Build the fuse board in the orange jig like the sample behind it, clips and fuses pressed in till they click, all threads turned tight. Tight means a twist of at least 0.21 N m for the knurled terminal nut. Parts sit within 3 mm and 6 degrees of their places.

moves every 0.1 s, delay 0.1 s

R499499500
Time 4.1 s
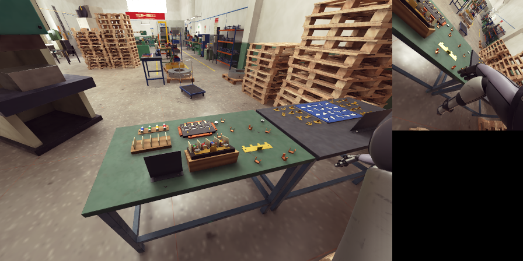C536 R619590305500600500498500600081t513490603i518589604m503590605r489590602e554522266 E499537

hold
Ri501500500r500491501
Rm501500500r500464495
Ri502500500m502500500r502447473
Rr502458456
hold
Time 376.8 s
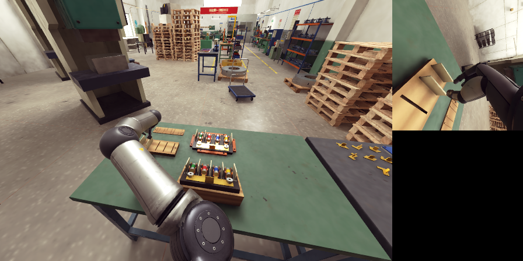C538 R426625396504595531404495526010t512523604i513555605m505536562r491534556e449560308 E420538

hold
hold
hold
hold
R501513498
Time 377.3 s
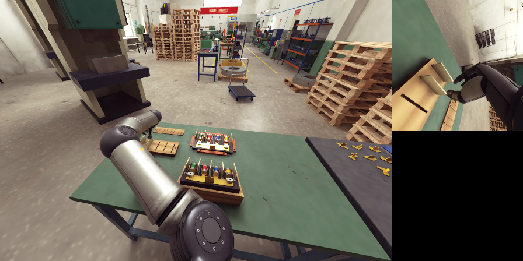C538 R426625396504595531404495526010t512523604i513555605m505536562r491534556e449560308 E420538

R502526498500499500500
R502534498
R502532499
R500521499
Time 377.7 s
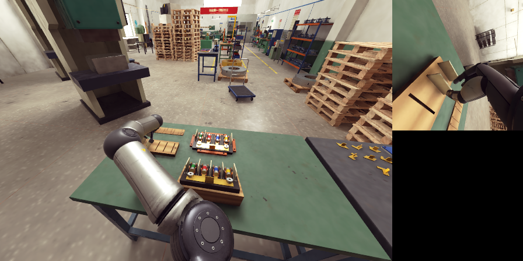C538 R426633396504595531403495525010t512523604i513555605m505536562r491534556e449563310 E420538

hold
hold
hold
hold
Rt500505500i500495500
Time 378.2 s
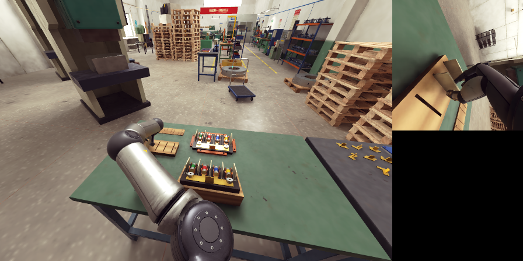C538 R426637396503595531403495525010t512523604i513555605m505536562r491534556e449566311 E420538

hold
Rt500505500i501494500
Rt500505500i501494500
Rt500505500i501494500
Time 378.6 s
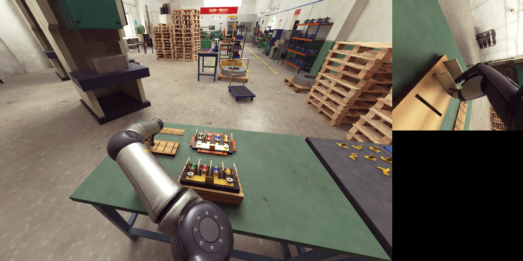C538 R426637396504595531403495525002t513528605i513550606m505536562r491534556e450566311 E420538

Rt500505500i501494500
Rt500505500i500495499
Rt500502499i500497499
Rt501506497i501493497m500500499r500500498
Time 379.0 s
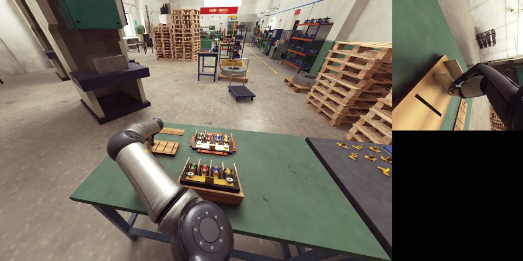C538 R426637396503595531403495525000t512532605i514545606m505536562r491534556e449566311 E420538

Rt501508497i502491497m500500497
Rt501509497r500500497
Ri501492497m500500497
Rm500500497r500500498
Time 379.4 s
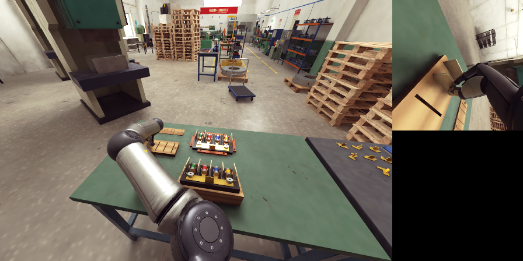C538 R426637396503595531403495525000t513533604i514545606m505536559r491534553e450566311 E420538

Rr500500498
hold
Rm500500497r500500498
R501496498
R501484499r500501498e498496496
R504469499
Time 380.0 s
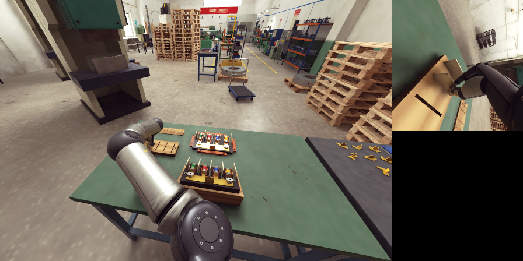C538 R426637396504595531403495525000t513533604i514545605m505536555r491534550e450566311 E420538

R518463502m500501499r500501498
R536465504499500499500
R554475507498500499500
R564483509497500498500e521489516
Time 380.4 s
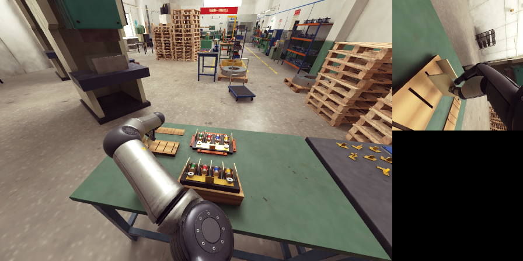C538 R431627396504595531403496525000t513533604i514545605m505537554r491535548e451560310 E420538

R568489510497501498500e524493519
R570491509e526496521
R570491509498501498500e529497522
R570491509498500498500e531500522
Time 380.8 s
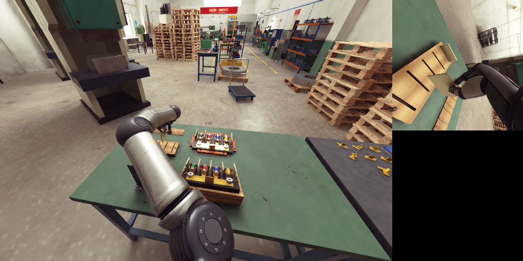C538 R452623399506596528403498526000t513533604i514545605m505537553r491535548e458557315 E420538

R570491509497500498500
R569491510497500498500
R570491510497501498500
R570492510498500497500
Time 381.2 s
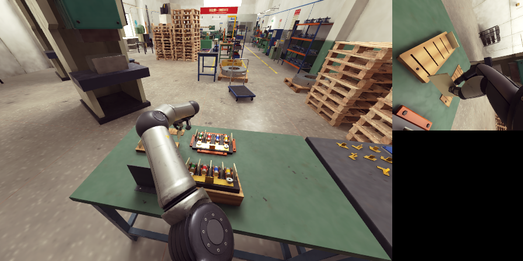C538 R476620403508597525403501526000t513533604i514545605m505537553r491535548e469556323 E420538

R570493509498500497500e544514520
R569496509498500497500
R569500509498501498500
R568505510498501498500
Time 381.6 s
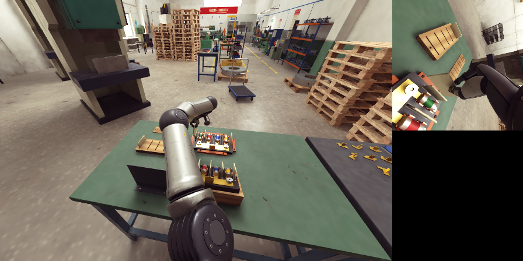C538 R499618406511597522404505526000t513533604i514545605m505537553r491535548e483560329 E420538

R564514509498500498500
R556523507498500498500
R538530504
R519531501
